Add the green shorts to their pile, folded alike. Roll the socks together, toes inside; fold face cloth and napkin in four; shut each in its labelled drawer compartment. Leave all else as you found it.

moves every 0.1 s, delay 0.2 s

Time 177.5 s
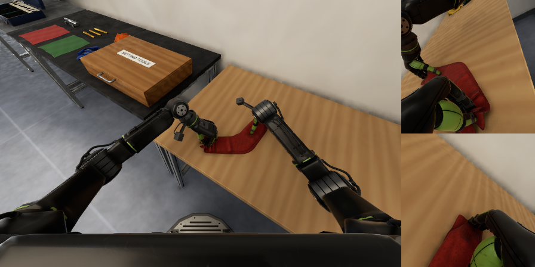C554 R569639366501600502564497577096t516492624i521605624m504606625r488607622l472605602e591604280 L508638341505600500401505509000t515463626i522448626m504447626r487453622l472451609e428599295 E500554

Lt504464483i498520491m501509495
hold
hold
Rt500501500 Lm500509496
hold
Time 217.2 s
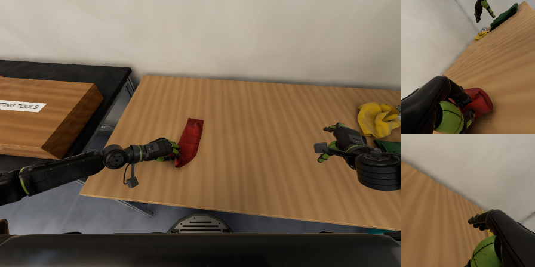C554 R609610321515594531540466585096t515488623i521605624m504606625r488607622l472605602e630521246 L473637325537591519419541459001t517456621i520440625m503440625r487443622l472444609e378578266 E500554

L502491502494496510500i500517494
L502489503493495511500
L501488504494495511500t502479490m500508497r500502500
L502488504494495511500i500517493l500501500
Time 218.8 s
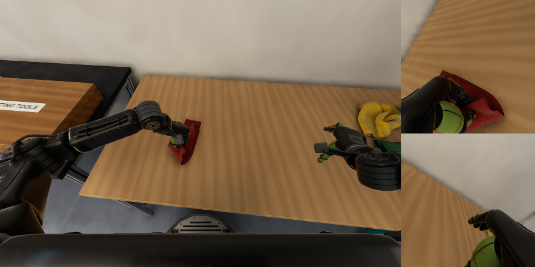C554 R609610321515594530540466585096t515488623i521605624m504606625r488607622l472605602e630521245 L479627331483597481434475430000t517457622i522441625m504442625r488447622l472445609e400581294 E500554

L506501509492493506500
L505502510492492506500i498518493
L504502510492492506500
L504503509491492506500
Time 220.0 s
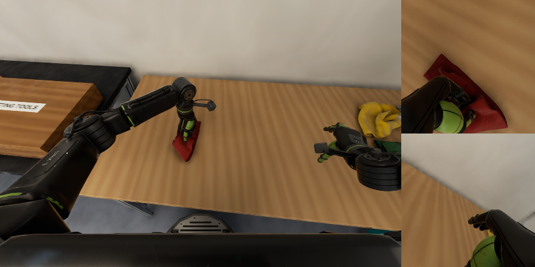C554 R609610321515594530540466585096t515488623i521605624m504606625r488607622l472605602e630520245 L486631342474573437472432432000t516457622i519441626m504442625r488448622l472445609e430578309 E500554

L499504501497497501500
L499502500
hold
L499499499500500500500
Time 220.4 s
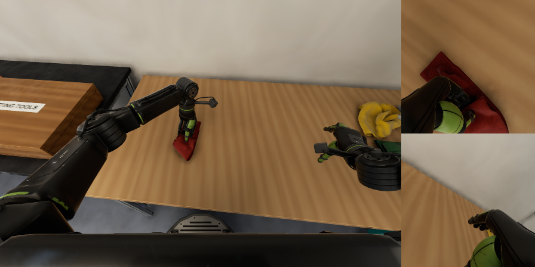C554 R609610321515594530540466585096t515488623i521605624m504606625r488607622l472605602e630520245 L486633344477567430479426436000t516457622i519441626m504442625r488448622l472445609e436578310 E500554

hold
L499499499t503479490i501517494m500508497
Lt502483493i501515495m500507498
L499499498t502485493i500514495m501506498
L499498498t500490496i499510496m501504498r500498500l500499500
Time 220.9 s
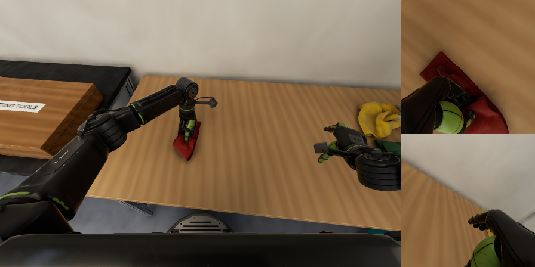C554 R609610321515594530540466585096t515488623i521605624m504606625r488607622l472605602e630520245 L486634344477567429479426436000t516457622i520441626m504442625r488448622l472445609e436578310 E500554

L499497498t499502499i499502498m500499499r500493500l500493500
L499497498t499510502i500496500m500495500r500489500l500491500
L499497499t499511502i500495500m500495500r500492500
L499496499t499514501i500491500m500492500r500492500l500492500
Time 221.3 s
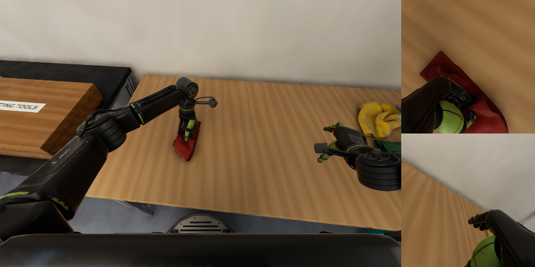C554 R609610321515594530540466585096t515488623i521605624m504606625r488607622l472605602e630520245 L486633343477567429479426436002t516459623i521442625m504442625r488446622l472444609e436578310 E500554

L500495500t500508500i500495500m500495500r500495500
L502493508t500507500i500494500m500494500r500493500l501493500
L504490515t500505500i500495500m500495500r500494500l501494500
L503489512505501498500l500495500
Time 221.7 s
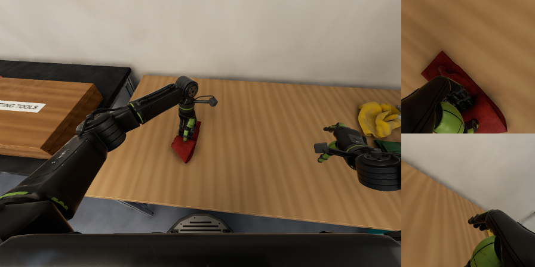C554 R609610321515594530540466585096t515488623i521605624m504606625r488607622l472605602e630520245 L486632344477567429479426436025t515473624i521434625m504434625r488434621l472432609e435578310 E500554

L501489504509502496500i500497500m500497500r500497500l500496500
L498489499512502495500l500498500
L498490496514503495500t500502500i500498500m500498500r500498500l500498500
L498490494515503494500
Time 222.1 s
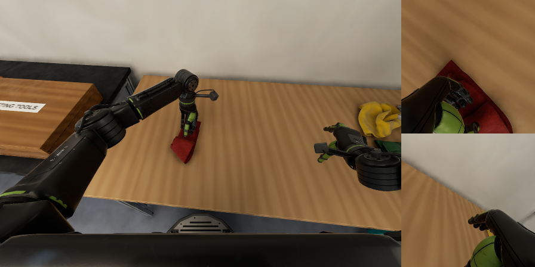C554 R609611321515594530540466585096t515488623i521605624m504606625r488607622l472605602e630520245 L488627348478574436475432430034t515477624i521429625m504429625r488428622l473426609e436575311 E500554

L498489494515503494500t500502500i500498500r500498500l500498500e473500493
L498490494515503494500m500499500l500499500e474499492
L498491494515503494500t500502500m500498500l500499500
L497494493514503494500i500499500m500499500r500499500l500499500
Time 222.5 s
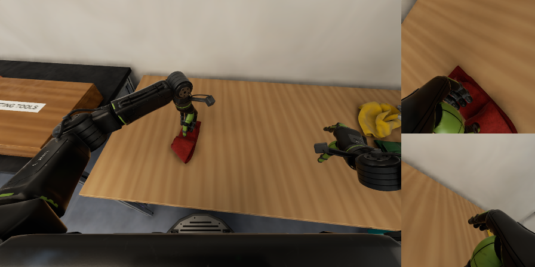C554 R609610321515594531540466585096t515488623i521605624m504606625r488607622l472605602e630520245 L487624348483588456467453418037t515479624i521427625m504427625r488426622l472424609e424576309 E500554

L497496492514503494500
L497497491514503493500
L496499489514503492500
L495500487514503492500m500499500
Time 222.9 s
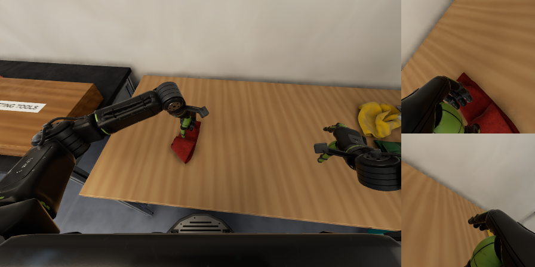C554 R609611321515594530540466585096t515488623i521605624m504606625r488607622l472605602e630521245 L487622346490597478460476412040t515481624i521426625m504426625r488425622l472423609e413578304 E500554

L494500485514503492500
L494501482514503492500
L493502480514502492500i500499500r500499500l500499500
L493503478514502492500
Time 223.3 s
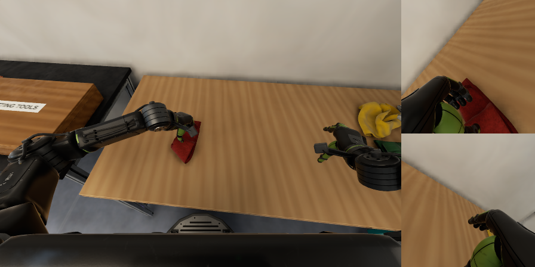C554 R609611321515594530540466585096t515488623i521605624m504606625r488607622l472605602e630521245 L485622341501600500454501411041t515481624i521426625m504425625r488425622l472423609e402582295 E500554

L493504477514503493500
L493504478513503493500
L493504481511502494500
L495503486508502496500
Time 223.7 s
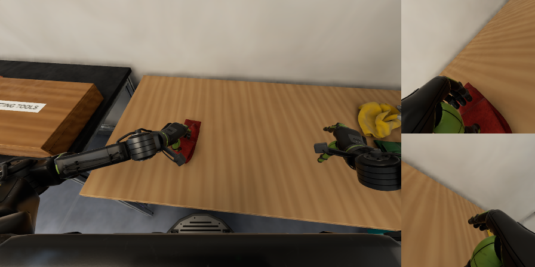C554 R609611321515594531540466585096t515488623i521605624m504606625r488607622l472605602e630521245 L483624334511598519453522415041t515481624i521425625m504425625r487424622l472422609e392587281 E500554

L497502490505501497500
L498501495503500498500
hold
hold
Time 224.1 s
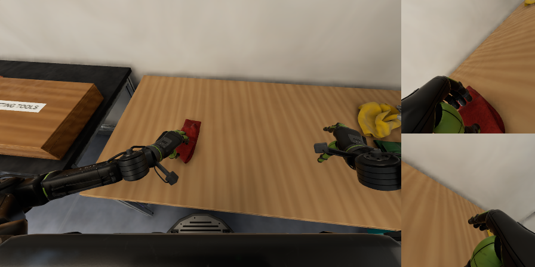C554 R609611321515594531540466585096t515488623i521605624m504606625r488607622l472605602e630521246 L482625328518593531452536420041t515481624i521425625m504425625r487424622l472422609e387589271 E500554

L499502499t500502500i500499500m500499500r500499500l500499500
L499504497499498500500t500504500i500497500m500496500r500496500l500496500e501501502
L499506496499496500500
L500507497499495501500t501505500i500495500m500495500r500495500l500495500
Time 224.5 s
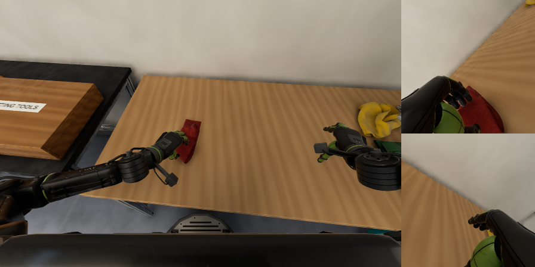C554 R609611321515594530540466585096t515488623i521605624m504606625r488607622l472605602e630521245 L482626328519593532453537420042t515481624i521425625m504425625r487424622l472422609e387590270 E500554

L500509497498495501500m500497500r500497500
L500509498498495501500t500504500i500496500m500497500r500497500l500497500
L500510498499496501500
L501510499500497500500
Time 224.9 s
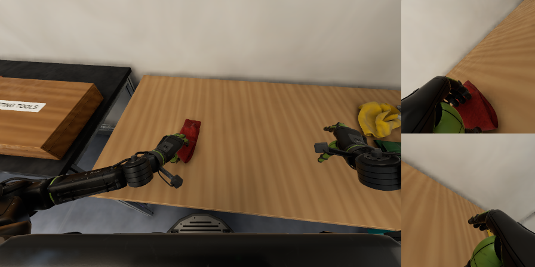C554 R609610321515594531540466585096t515488623i521605624m504606625r488607622l472605602e630520246 L482629326516594531458535416052t515486624i521420625m504419625r487419622l472417609e389592270 E500554

L500510500
L500510501
L500508502
L500505502
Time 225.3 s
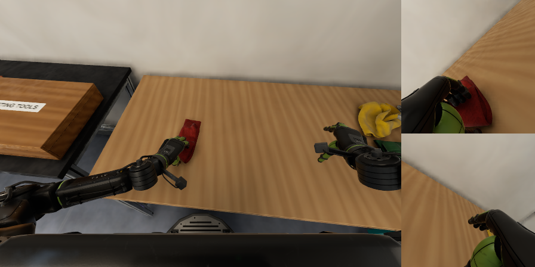C554 R609610321515594531540466585096t515488623i521605624m504606625r488607622l472605602e630520246 L482634326514594531462534414056t515489624i521418625m504418625r487417622l472415609e391596269 E500554

hold
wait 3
L500500501t501496500i499502500m500501500r500506500l500506500
Lt501490500i499505500m500502500
L500501502t501480498i499510500m500505500
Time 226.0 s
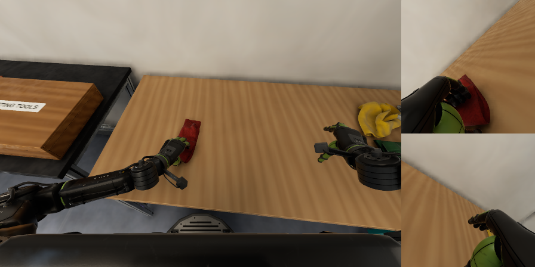C554 R609610321515594531540466585096t515488623i521605624m504606625r488607622l472605602e630520246 L482636327514594531462534414056t515489624i521418625m504418625r487417622l472415609e392597268 E500554

Lt501479497i500511499m500506499r500503500l500503500
L500500501t501483496i500511498m500508499r500505500l500505500
L500500501t500492498i500507499m500507499r500507500l500507500
L500500502t500500501i500503500m500505500r500508500l500507500
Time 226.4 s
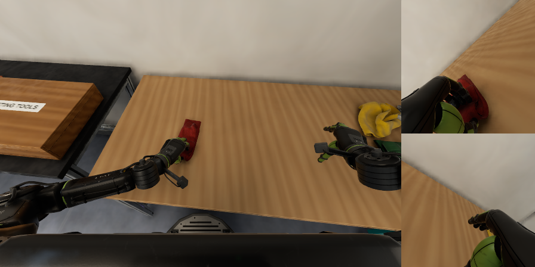C554 R609610321515594530540466585096t515488623i521605624m504606625r488607622l472605602e630520245 L483637328514594531462534414028t516469622i521429625m504423625r487424622l472422609e392597269 E500554

L500500502t499504502i500500501
L500500501t499506502i500498501r500502500l500501500
L500500501t499508502i500498501m500500501r500499500l500499500
L500500502t499509502i501497501r500497500l500497500
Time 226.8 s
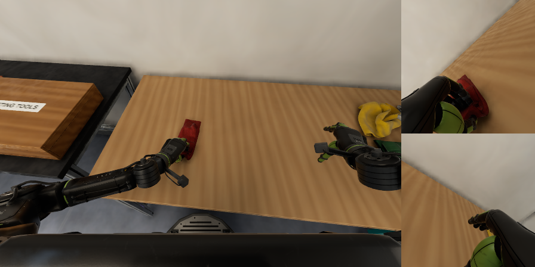C554 R609610321515594531540466585096t515488623i521605624m504606625r488607622l472605602e630520246 L483637329514594531462534414021t516467622i520433625m504429624r487432622l472430609e393597269 E500554

L500500502t500504501i500499500m500499501r500501500l500501500
L500500501t500502500i500501500m500503500r500501500l501501500
L500500501t500498500i500503500m500505500r500502500l501503500
L500501502t501490498i500505499m500502499r500504500l500504500
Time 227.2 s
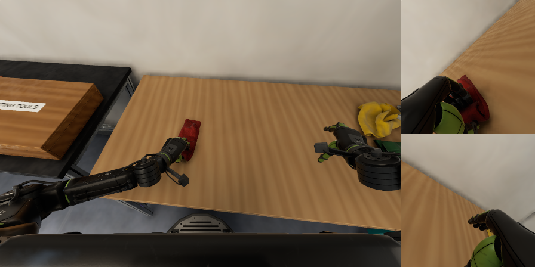C554 R609610321515594531540466585096t515488623i521605624m504606625r488607622l472605602e630520246 L483637329514594531462534414030t515475624i521431625m504429625r487431622l472429609e393597270 E500554

L500501502t502479494i500510497m500504498l500504500
L500500501t503470489i500515496m500506498r500504500l500504500
L500500501i500512496m500506498
L500501501i499510497m500505499r500503500l500502500
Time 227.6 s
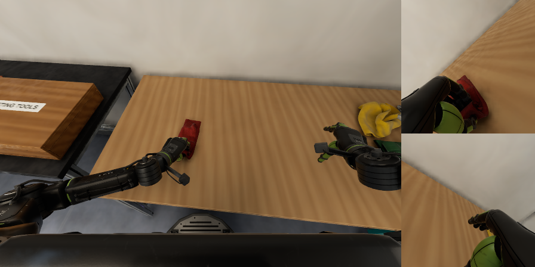C554 R609610321515594531540466585096t515488623i521605624m504606625r488607622l472605602e630520246 L484638330514594531462534414011t516461621i521438624m504433624r487435622l472433609e394598270 E500554

L500501502t501484493i499512496m501505499r500503500l500502500
Lm501506499l500503500
L500501502t502483492i500513496r500503500
L500501502t502482492i500514496m500506499l500502500
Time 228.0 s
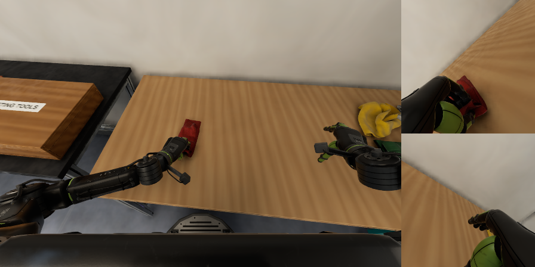C554 R609610321515594531540466585096t515488623i521605624m504606625r488607622l472605602e630520246 L484638331514594531462534414004t517457620i521438624m504437624r487438622l472436609e394598271 E500554

L500501502r500503500l500502500
L500502502i499515495m500506498l500502500
L500502502t501481491m500506498r500503500l500502500
Lt501480491i499516495m500506498
